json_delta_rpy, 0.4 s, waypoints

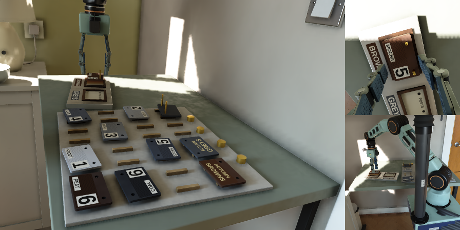R 480 387 71, 1 0 -100, 96 -29 1, 64. Base. Camera 195 -588 319, 50 78 -37, 86 -50 11

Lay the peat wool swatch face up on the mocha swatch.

{"arm": {"position": {"x": -46.3, "y": -151.0, "z": 7.5}, "rotation": {"roll": -0.3, "pitch": 0.3, "yaw": 2.1}}}
